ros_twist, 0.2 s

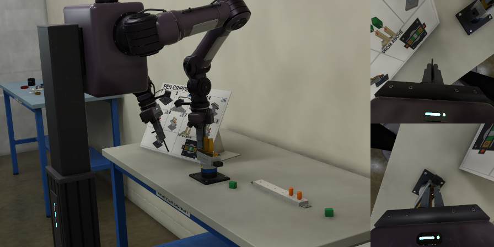R 373 17 116, 0 0 -100, 80 60 0, 9. L 321 235 110, 25 -23 -94, -65 -76 1, 5. Base. Camera -551 -1636 621, 45 86 -22, 88 -47 -5

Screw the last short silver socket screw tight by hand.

right_twist: {linear: {x: 0.004, y: 0.003, z: -0.002}, angular: {x: -0.01, y: 0.01, z: -1.06}}
right_gripper: {position: 0.000}
left_twist: {linear: {x: 0.000, y: 0.000, z: 0.000}, angular: {x: 0.00, y: 0.00, z: 0.00}}
left_gripper: {position: 0.000}
cmd_vel: {linear: {x: 0.000, y: 0.000}, angular: {z: 0.00}}
